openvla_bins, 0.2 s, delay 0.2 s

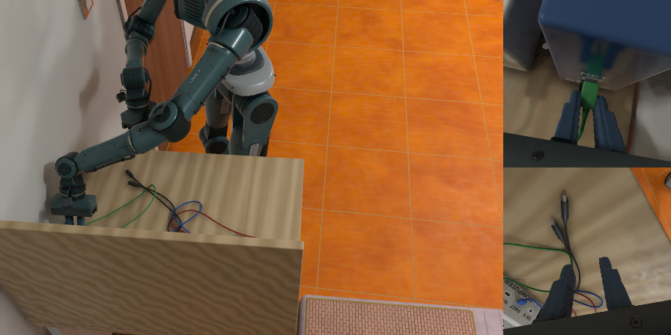R -317 -67 1670, 5 87 49, 51 -44 74, 29. L -479 192 1542, -2 95 31, -100 -5 8, 16. Base. Camera 2162, -2 -64 -77

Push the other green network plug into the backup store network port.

128 128 128 128 128 128 67 128 127 128 128 128 128 0 128 128 128
